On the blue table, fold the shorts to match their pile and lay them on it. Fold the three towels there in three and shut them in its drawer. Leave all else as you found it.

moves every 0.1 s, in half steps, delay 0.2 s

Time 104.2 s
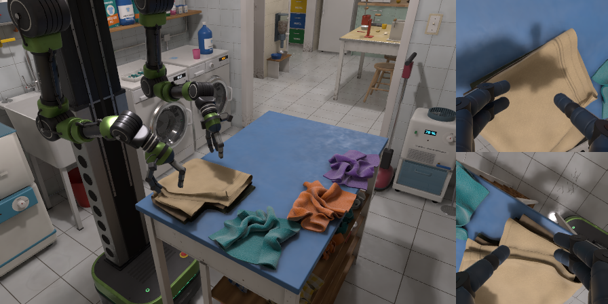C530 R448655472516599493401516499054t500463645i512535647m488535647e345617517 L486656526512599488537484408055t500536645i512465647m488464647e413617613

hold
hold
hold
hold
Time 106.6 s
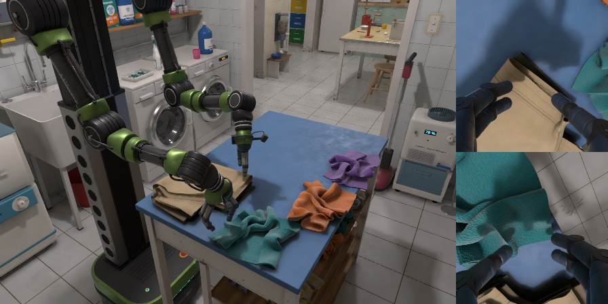C530 R491678450499600500413499450047t500467646i512532646m488532647e402609485 L511662504500600500503500400048t500533645i512468647m488468647e447616580

hold
L498498501
hold
hold
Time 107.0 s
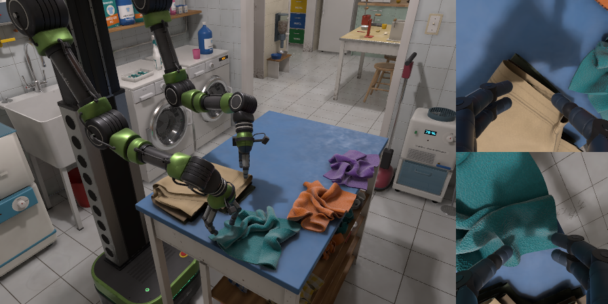C530 R492679450499600499414499449047t500467646i512532646m488532647e403609484 L511662503500600500501500400048t500533645i512468647m488468647e448616579

hold
R498502501
R498506501
R497514499
R497518499
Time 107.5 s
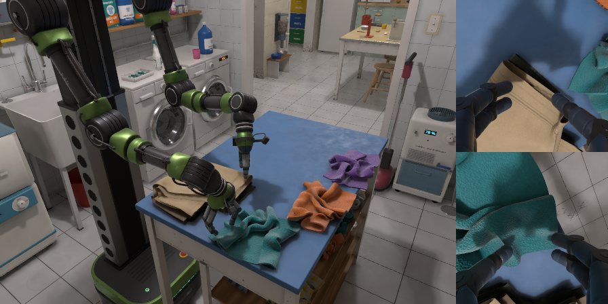C530 R492680450499600499414499449047t500467646i512532646m488532647e403609484 L512662503500600500501500400048t500533645i512468647m488468647e448616579

R496524498
R496526498
R496528498
R497524499
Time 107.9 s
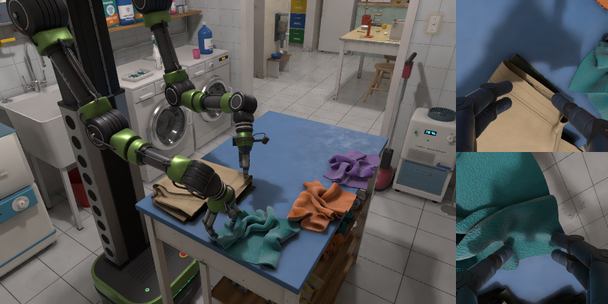C530 R491683449499600499414499449047t500467646i512532646m488532647e403608484 L511662503500600500501500400048t500533645i512468647m488468647e448616579

R497520499
R497514502
hold
Rt500499500
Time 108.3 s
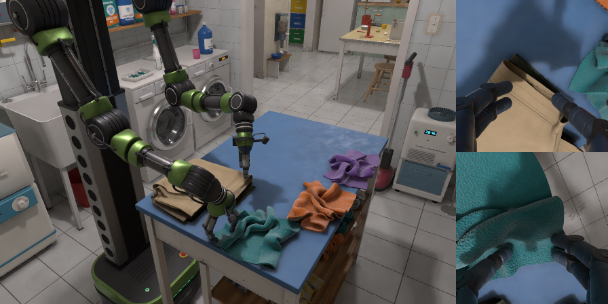C530 R491686449499600499414499449047t500467646i512532646m488532647e405607483 L511662503500600500501500400048t500533645i512468647m488468647e448616579

Rm500501500
hold
Ri500501501
hold
Rt500500501m500499500
Rt500504499i500497500m500497499
Rt500513497i500491499m500490498
